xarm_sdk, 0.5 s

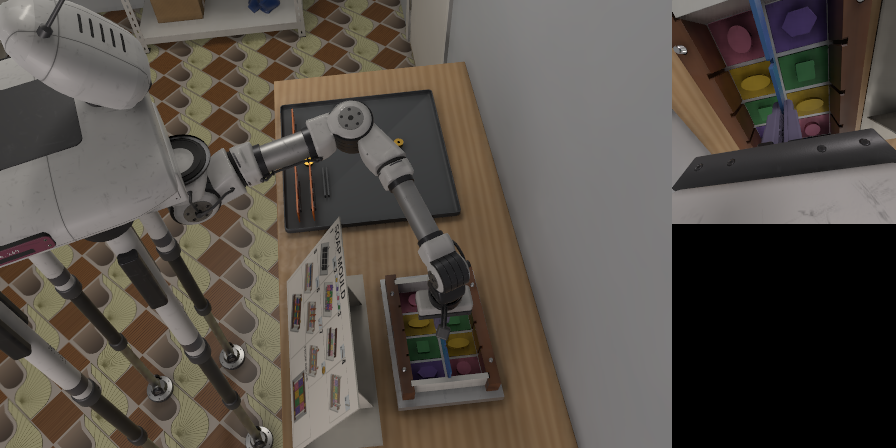R 651 -360 89, 0 0 -100, -96 29 0, 3. Base. Camera 297 -845 1336, 16 55 -82, 93 -37 -7
arm.set_servo_cartesian([650.9, -359.5, 88.6, -179.9, 0.1, -107.0])
arm.set_gripper_position(23)
base.move(0.0, 0.0, 0.0)

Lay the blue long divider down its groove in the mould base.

arm.set_servo_cartesian([650.1, -359.3, 65.3, -180.0, 0.1, -107.0])
arm.set_gripper_position(2)
